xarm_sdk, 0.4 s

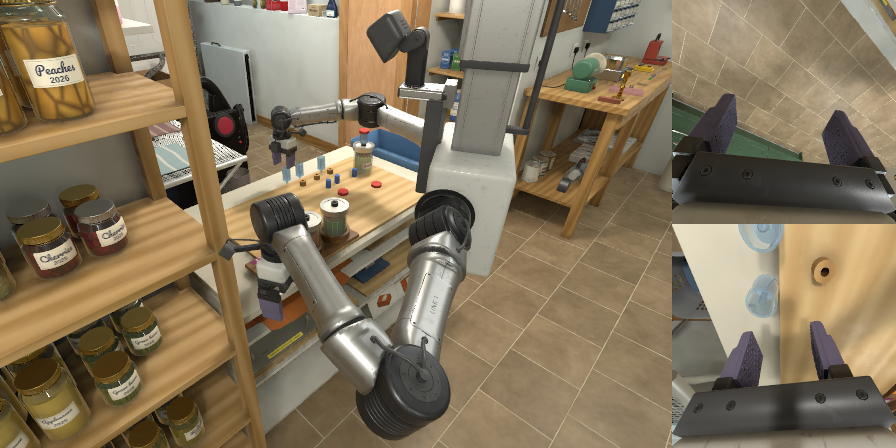R 665 -307 110, 0 1 -100, -97 26 0, 54. L 299 448 223, 0 0 -100, 0 -100 0, 94. Base. Camera 27 944 756, 27 -79 -56, -95 -32 0
right.set_servo_cartesian([664.9, -306.8, 110.2, -179.9, 0.4, -104.8])
right.set_gripper_position(488)
left.set_servo_cartesian([299.1, 448.5, 223.0, 180.0, 0.0, 0.0])
left.set_gripper_position(850)
base.move(0.0, 0.0, 0.0)

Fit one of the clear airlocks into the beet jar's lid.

right.set_servo_cartesian([675.4, -341.7, 103.4, -179.8, -0.1, -94.6])
left.set_servo_cartesian([299.2, 448.6, 223.1, 180.0, 0.0, 0.0])
